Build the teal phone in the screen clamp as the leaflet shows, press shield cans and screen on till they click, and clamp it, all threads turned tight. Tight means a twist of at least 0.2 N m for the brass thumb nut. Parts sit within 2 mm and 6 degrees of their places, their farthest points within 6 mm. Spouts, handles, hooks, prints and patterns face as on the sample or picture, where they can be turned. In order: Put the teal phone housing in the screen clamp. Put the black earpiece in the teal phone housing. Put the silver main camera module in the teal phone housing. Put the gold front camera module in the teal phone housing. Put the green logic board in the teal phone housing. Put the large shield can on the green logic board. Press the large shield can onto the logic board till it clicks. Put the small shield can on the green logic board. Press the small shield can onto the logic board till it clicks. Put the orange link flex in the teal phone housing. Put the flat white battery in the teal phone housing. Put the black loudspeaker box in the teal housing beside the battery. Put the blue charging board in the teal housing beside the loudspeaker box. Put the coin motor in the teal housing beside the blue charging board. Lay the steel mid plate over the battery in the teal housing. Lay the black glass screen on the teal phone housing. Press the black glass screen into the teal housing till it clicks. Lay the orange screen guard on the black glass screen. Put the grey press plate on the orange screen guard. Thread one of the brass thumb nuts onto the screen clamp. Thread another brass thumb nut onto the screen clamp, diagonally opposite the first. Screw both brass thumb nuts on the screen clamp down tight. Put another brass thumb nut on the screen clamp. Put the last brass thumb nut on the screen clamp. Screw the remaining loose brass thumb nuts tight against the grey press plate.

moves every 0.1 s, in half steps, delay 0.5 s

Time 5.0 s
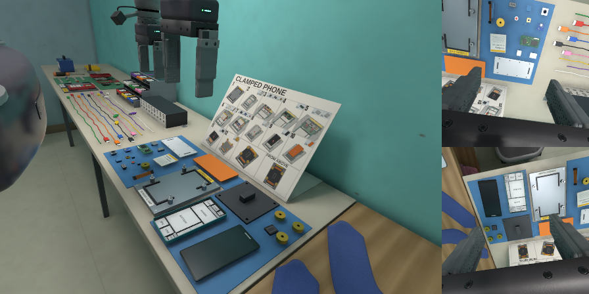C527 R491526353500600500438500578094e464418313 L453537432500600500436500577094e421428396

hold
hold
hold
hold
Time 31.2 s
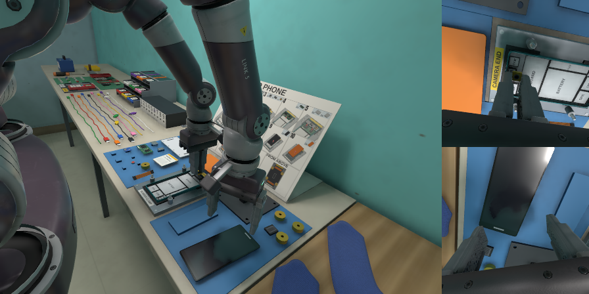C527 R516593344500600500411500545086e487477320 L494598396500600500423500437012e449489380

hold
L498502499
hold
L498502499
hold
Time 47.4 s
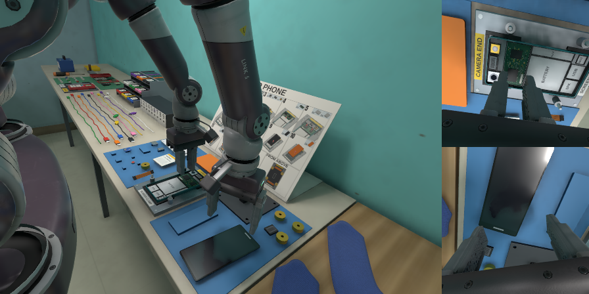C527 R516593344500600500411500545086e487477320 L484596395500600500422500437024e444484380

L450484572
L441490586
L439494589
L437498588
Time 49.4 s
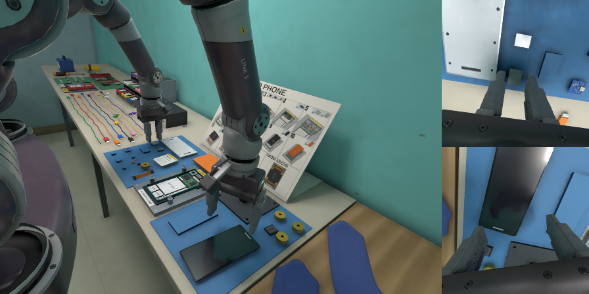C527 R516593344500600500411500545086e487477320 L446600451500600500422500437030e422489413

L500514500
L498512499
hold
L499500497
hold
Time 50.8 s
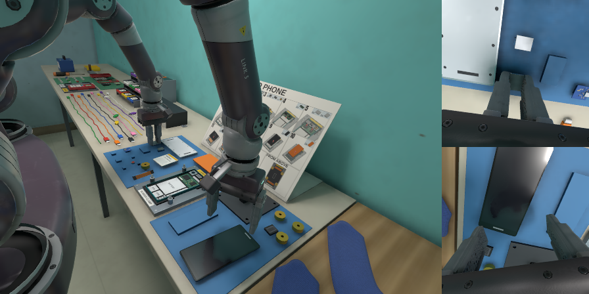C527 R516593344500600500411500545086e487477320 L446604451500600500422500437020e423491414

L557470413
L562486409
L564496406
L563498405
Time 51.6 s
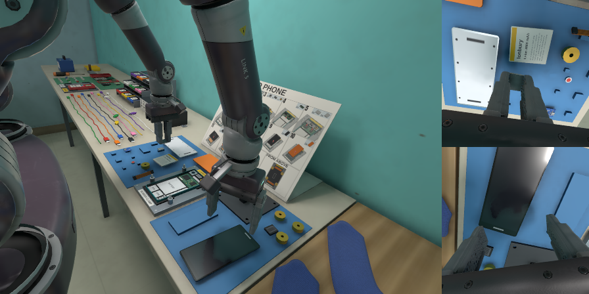C527 R516593344500600500411500545086e487477320 L464592427500600501422500437020e430481396

L542524437
L530530457
L516534475
L506526487
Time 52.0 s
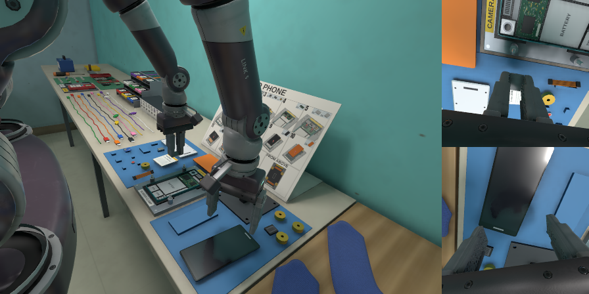C527 R516593344500600500411500545086e487477320 L477593407500600501422500437020e438481386

L500512496
hold
hold
hold
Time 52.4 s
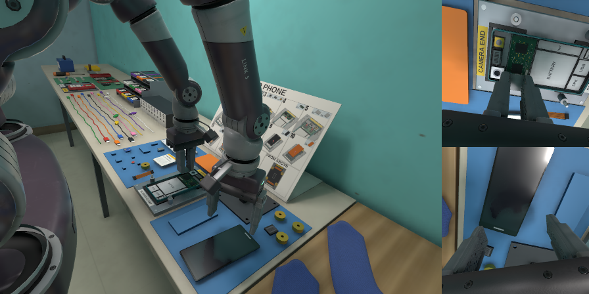C527 R516593344500600500411500545086e487477320 L484598397500600500422500437020e443485381

hold
L500502500
L500506500
hold
L497500501500500500510
L497498501500500500504
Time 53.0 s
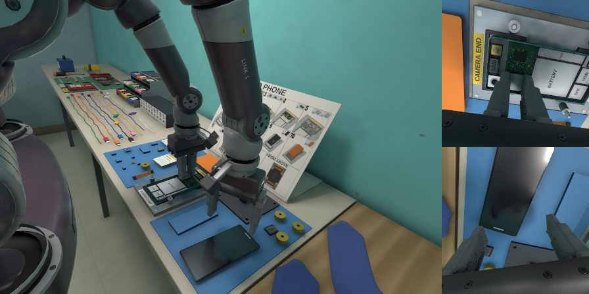C527 R516593344500600500411500545086e487477320 L485601396500600500422500437020e445487381

hold
hold
hold
L498494499
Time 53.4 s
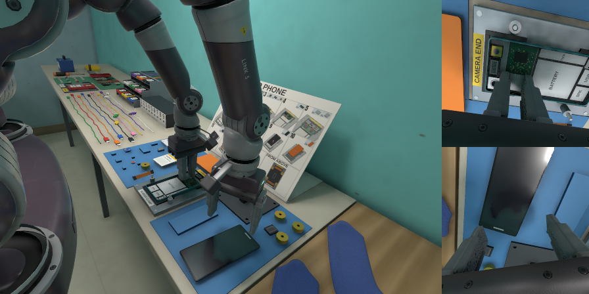C527 R516593344500600500411500545086e487477320 L485602397500600500422500437021e446488381

L498490499500500500476
hold
L498496499
hold
L498500499
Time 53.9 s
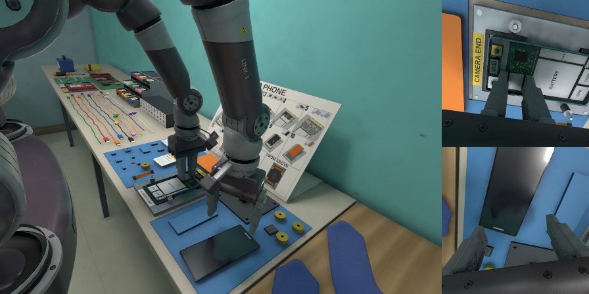C527 R516593344500600500411500545086e487477320 L485602397500600500422500437024e446488381

L498506499
L498514499
L498518499
L498522499
Re498502499 L498522499500500500500e516510505
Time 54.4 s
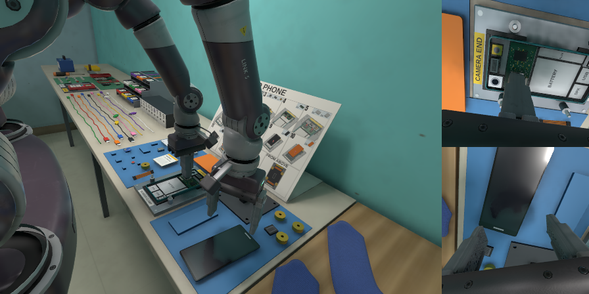C527 R516593344500600500411500545086e487477320 L485601396500600500422500437000e446487381

hold
hold
hold
hold
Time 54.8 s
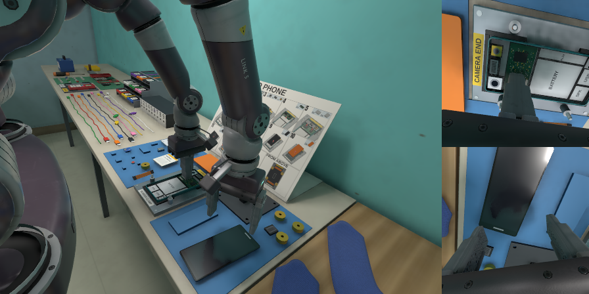C527 R515593344500600500411500545086e487477320 L485602396500600500422501437000e446488381

L497508501
L497496501
L495480504
L491462511
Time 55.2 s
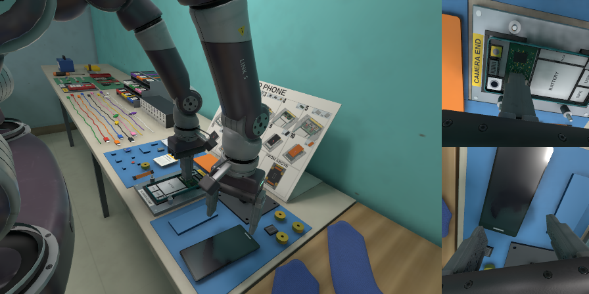C527 R515593344500600500411500545086e487477320 L485602396500600501422501437000e447488382

L471450534
L454450561500500500530
L444464581
L439482589
L437494592
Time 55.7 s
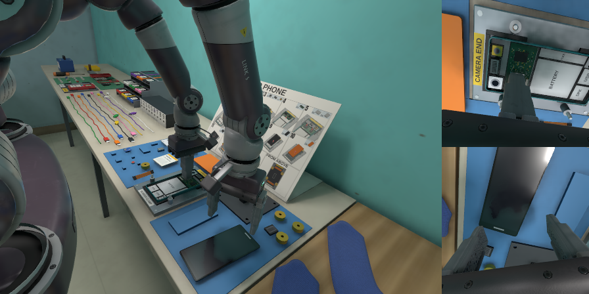C527 R516593344500600500411500545086e487477320 L485601397500600500422500437000e446487382

L437500592
L439508589
L440516583
L454524565
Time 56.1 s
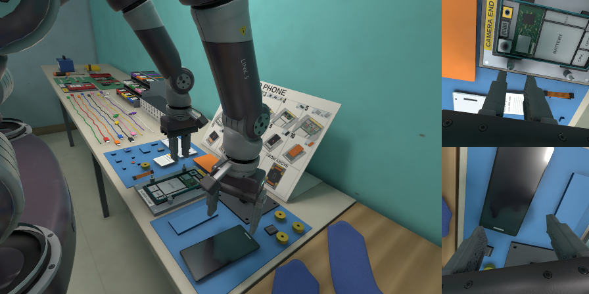C527 R516593344500600500411500545086e487477320 L475591411501600500422501437030e435479389

L466532547
L480536528
L489534514
L495520504
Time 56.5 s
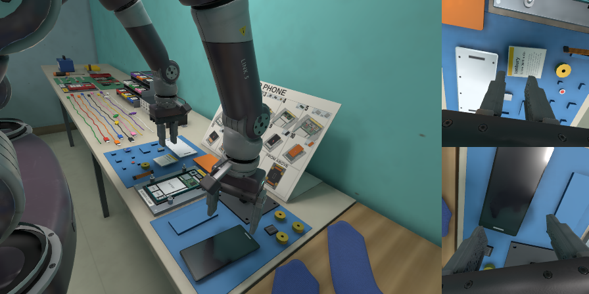C527 R516593344500600500411500545086e487477320 L462592431501600499422500437030e429481401

hold
hold
hold
hold
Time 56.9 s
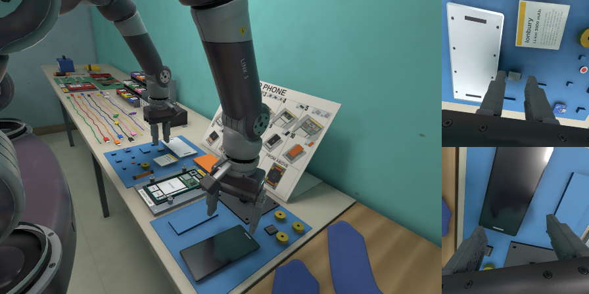C527 R516593344500600500411500545086e487477320 L456599440500600500422500437030e428487407

L500506500
L500512500
L498514499
L499512497
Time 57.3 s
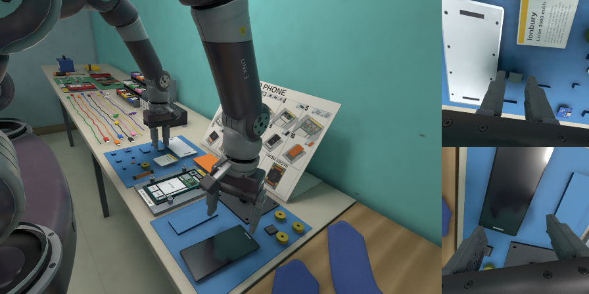C527 R516593344500600500411500545086e487477320 L455600440500600500422500437030e428487407

hold
hold
L500498500500500500486
hold
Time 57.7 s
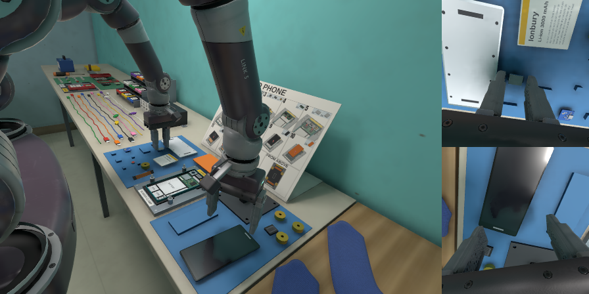C527 R516593344500600500411500545086e487477320 L455603440500600500422500437030e429489408

hold
hold
L499496497
L500484496500500500496
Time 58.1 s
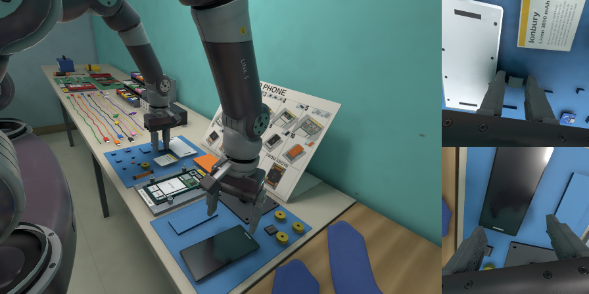C527 R516593344500600500411500545086e487477320 L455604440500600500422500437025e429490408

L505470489
L520458465
L537456441
L550466425
L555480417
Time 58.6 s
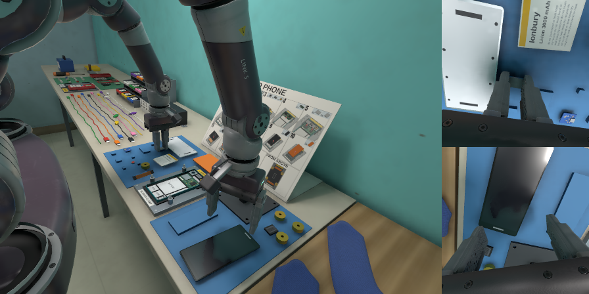C527 R516593344500600500411500545086e487477320 L456603440500600500422500437020e429490408

L557492413
L557498413
L557498413
L557500413
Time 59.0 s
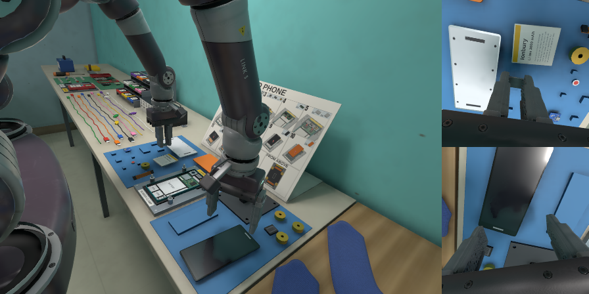C527 R516593344500600500411500545086e487477320 L463595429500600501422500437020e431482399

L556504415
L554510418
L543514432
L532520449
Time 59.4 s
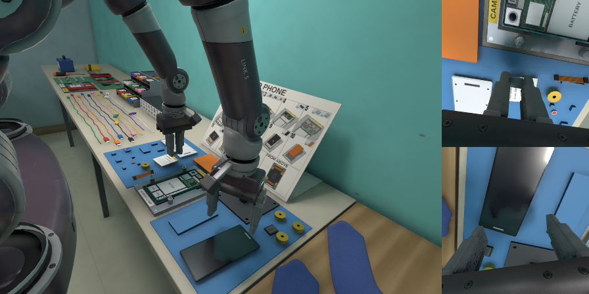C527 R516593344500600500411500545086e487477320 L474594413499600501422500437020e437481391

L520526468
L510526480
L504516490
L499504497
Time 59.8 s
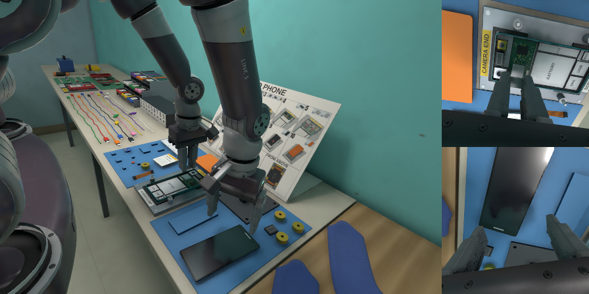C527 R516593344500600500411500545086e487477320 L486595396499600501422500437020e444483381

hold
hold
hold
hold
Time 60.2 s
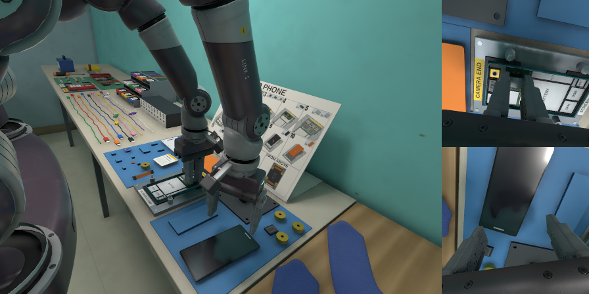C527 R516593344500600500411500545086e487477320 L490601389500600500422500437020e449488377

L498504499
L500508500
hold
L497500501501502498510
L498498499501502498504
hold
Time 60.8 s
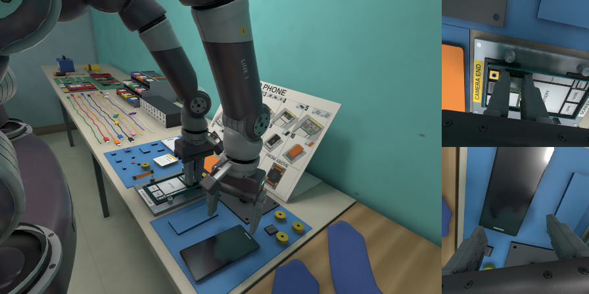C527 R516593344500600500411500545086e487477320 L490601389500600500422500437020e449488377

hold
hold
L497494501
L497490501500500500476
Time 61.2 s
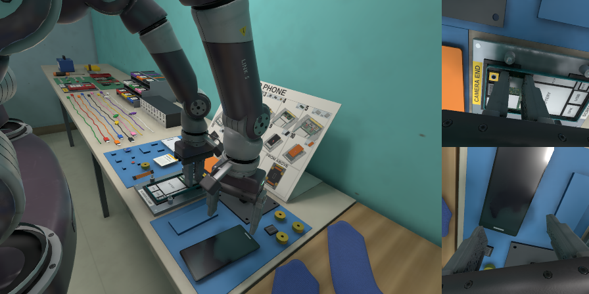C527 R516593344500600500411500545086e487477320 L490602389500600500422500438025e449489377

hold
L498496499
hold
L498500499
L497506501
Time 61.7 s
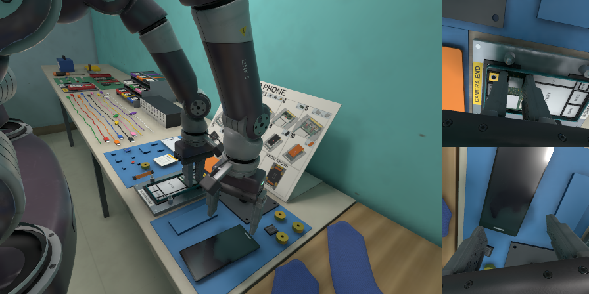C527 R516593344500600500411500545086e487477320 L491601389500600500422500438009e449488377

L497514501
L498516499
L498520499
L498520499
hold
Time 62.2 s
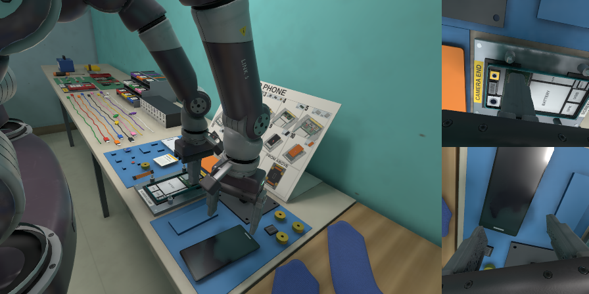C527 R516593344500600500411500545086e487477320 L491601389500600500422500438000e449489377

hold
L498508499
L496496500
L493484500
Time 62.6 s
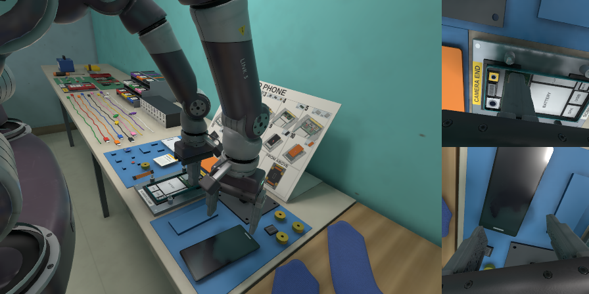C527 R515593344500600500411500545086e487477320 L490602389501600501422501438000e450489377

L483472504500498500500
L454466509500496500500
L428468516500496500540
L411478522500494500540
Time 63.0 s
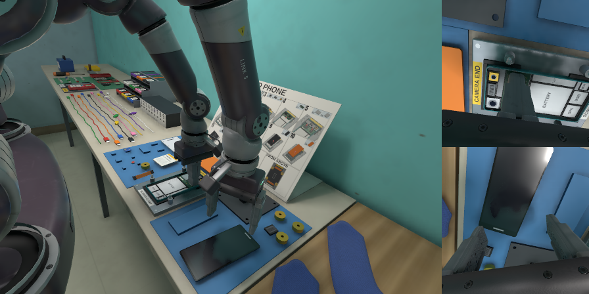C527 R516593344500600500411500545086e487477320 L490602389500600500422500438000e449489377

L404490524500494500540
L402500523500494500533
L406506521500494500500
L420512518501496503500
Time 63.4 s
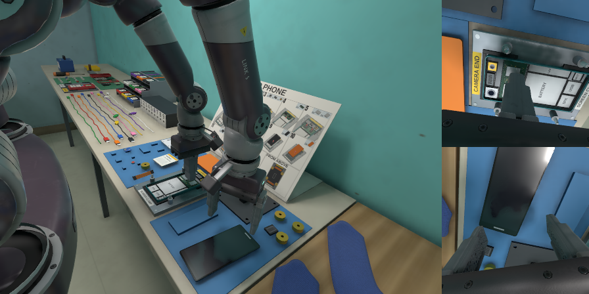C527 R516593344500600500411500545086e487477320 L484596391500600500423500436000e443482378

L439518514501496503500
L461524509
L478524505
L489514502
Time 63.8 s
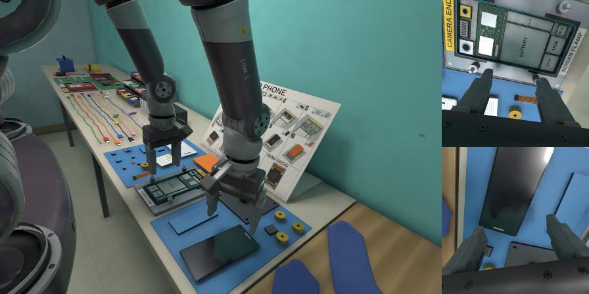C527 R516593344500600500411500545086e487477320 L464595396501600500426501433072e432476382

hold
R498498499
hold
L498500499
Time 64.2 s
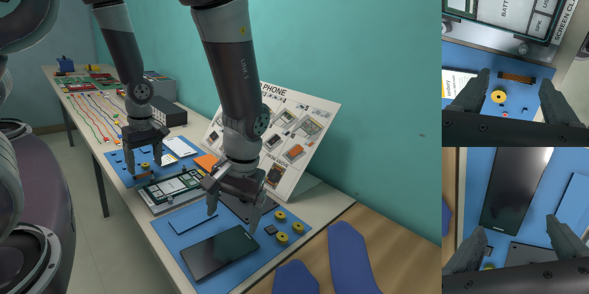C527 R516593344500600500411500545086e487477320 L453600399500600500427500431072e431478386

hold
L498500499
L498506499
L498516499
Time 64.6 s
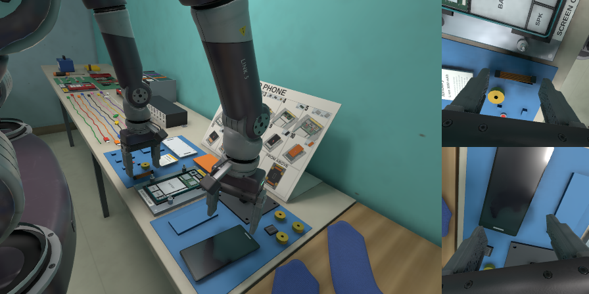C527 R516593344500600500411500545086e487477320 L452601399500600500427500431072e431478386

L498520499
L498520499
hold
hold
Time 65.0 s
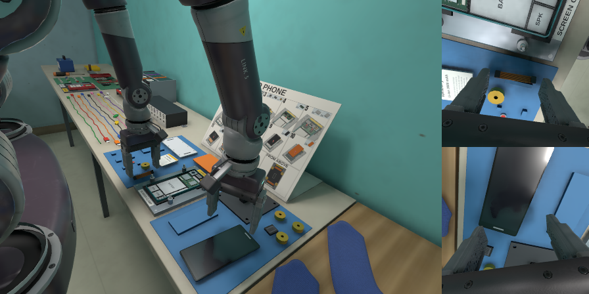C527 R516593344500600500411500545086e487477320 L452602399500600500427500431072e432479386

hold
L498500499500498500488
hold
hold
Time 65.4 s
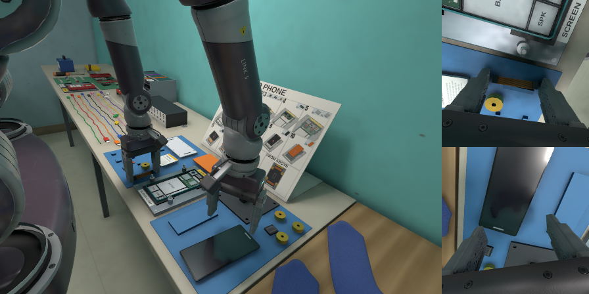C527 R516593344500600500411500545086e487477320 L452606399500600500427500431072e434482387

hold
L500498496
L501496491
L499498490
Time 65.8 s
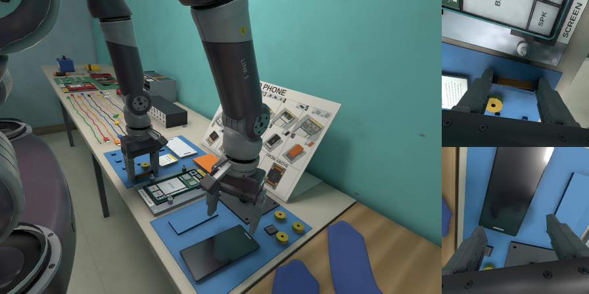C527 R516593344500600500411500545086e487477320 L452606399500600500428500431063e434482387

L498502492
hold
hold
L498502499500500500510
hold
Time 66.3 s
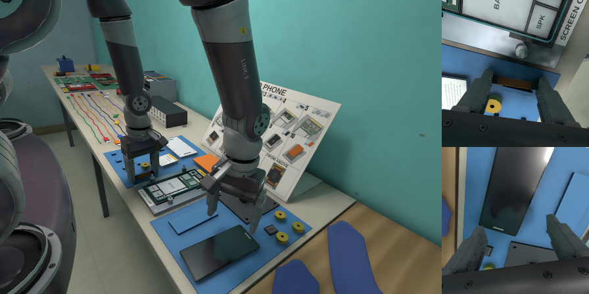C527 R516593344500600500411500545086e487477320 L452605398500600500428500431063e434481387

hold
hold
L498490499
L497474501
L495470504
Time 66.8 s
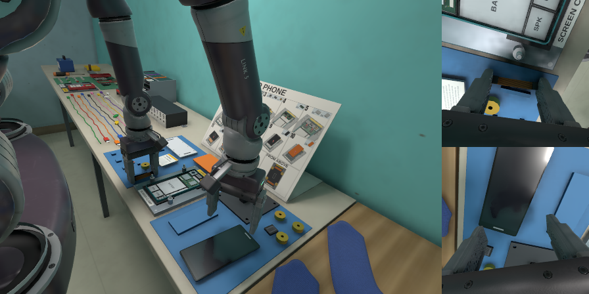C527 R516593344500600500411500545086e487477320 L452606397500600500428500431073e435482387

L491478506
L491490506
L495496504
hold
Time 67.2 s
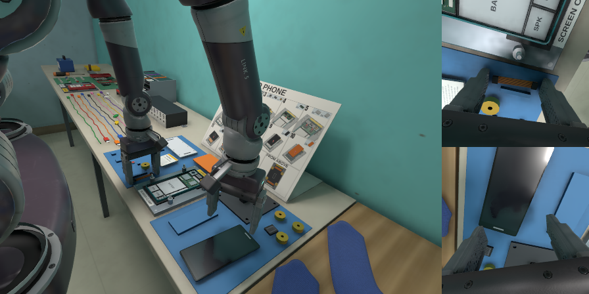C527 R516593344500600500411500545086e487477320 L452605397500600500428500431073e434481386

hold
hold
L498508499
L497518501
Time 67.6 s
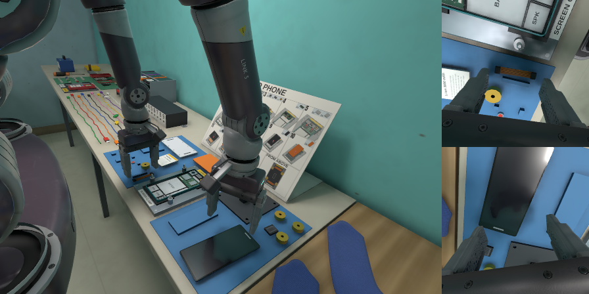C527 R516593344500600500411500545086e487477320 L451601399500600500428500431073e431478386

L497522501
L500518500
L500510500
L498502499
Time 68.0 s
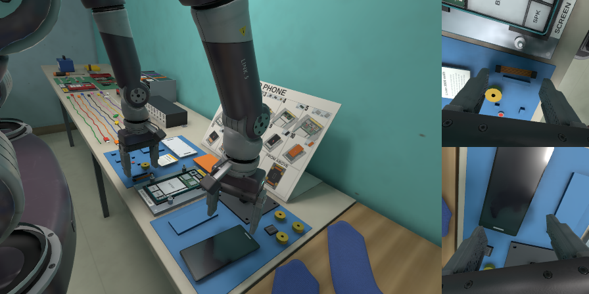C527 R516593344500600500411500545086e487477320 L451601399500600500428500431073e431478386

hold
hold
L498498499500500500486
hold
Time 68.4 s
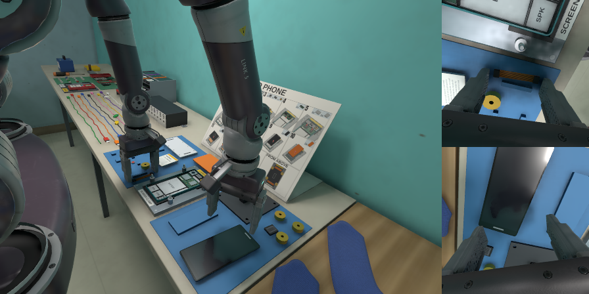C527 R516593344500600500411500545086e487477320 L451605399500600500428500431073e433481388

hold
hold
L498496499
L501484498
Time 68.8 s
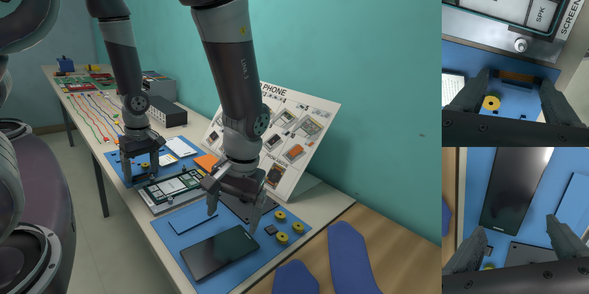C527 R516593344500600500411500545086e487477320 L451606399500600500428500431063e434481388

L506470494
L522452483501502498500
L542444472500504500500
L560456458499506502500
L576476451498506499500
L581494447498506499500
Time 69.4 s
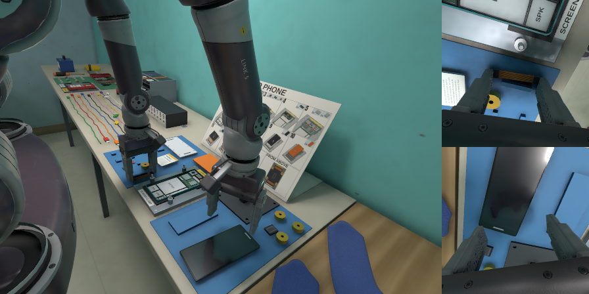C527 R516593344500600500411500545086e487477320 L451603399500600500428500431063e432479386

L578506448498506499500
L564516455498506499500
L549524467499504497500
L529528480
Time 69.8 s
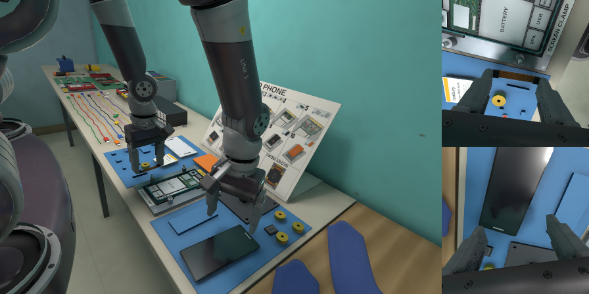C527 R516593344500600500411500545086e487477320 L459594393500600501426500433063e431474379

L513528491
L504516498
hold
L498500499500502500500
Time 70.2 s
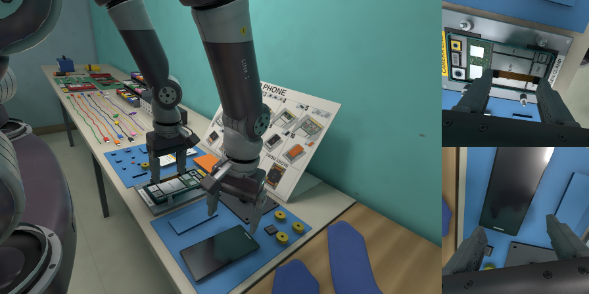C527 R516593344500600500411500545086e487477320 L477596382499600500423500436063e442480372

hold
hold
hold
hold
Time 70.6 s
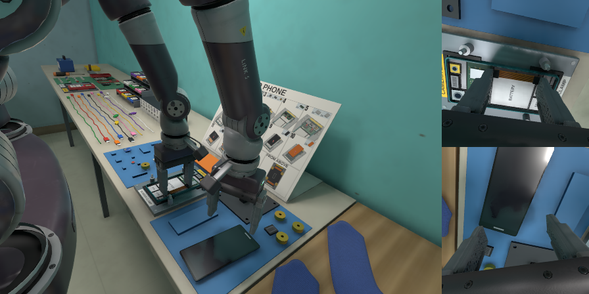C527 R516593344500600500411500545086e487477320 L480600380500600500423500437063e444483372

hold
L497498501
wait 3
L498502499
L498506499
L498508499
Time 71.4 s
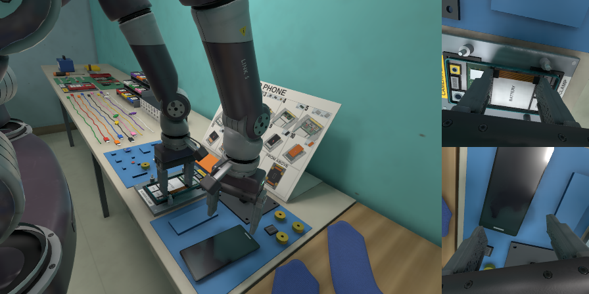C527 R516593344500600500411500545086e487477320 L480600380500600500422500437063e445483372

L497508501
hold
L498500499500500500510
L498500499500500500504
hold
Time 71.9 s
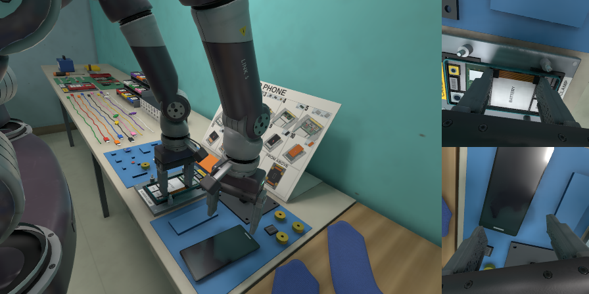C527 R516593344500600500411500545086e487477320 L480602380500600500422500437063e445484372

hold
L497496501
L497484505
L493470515
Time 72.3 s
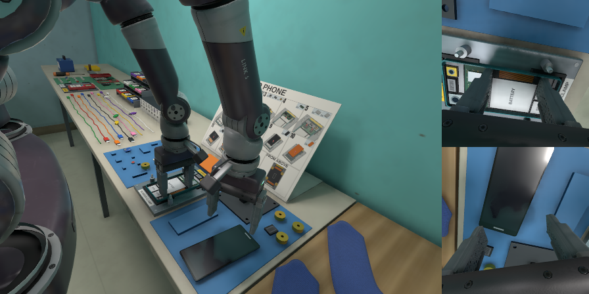C527 R516593344500600500411500545086e487477320 L480603380500600500422500437069e446485372

L480464542500496500500
L470464573500494500507
L463474592500494500500
L460488597500492500500
L460500597502492501500
